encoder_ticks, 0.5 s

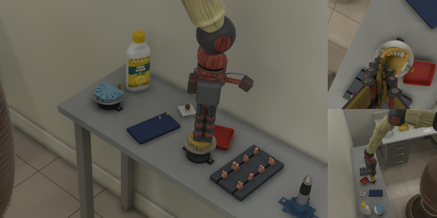R joints 55 43 37 73 1 27 -156, 385 -500 93, 1 0 -100, 98 18 1, 0. Torso joints 270. Camera -583 -682 947, 75 22 -63, 32 -95 5
2672,2538,2470,2874,2057,2352,275,0,270

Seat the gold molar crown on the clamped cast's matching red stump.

2652,2515,2472,2891,2054,2355,498,12,271
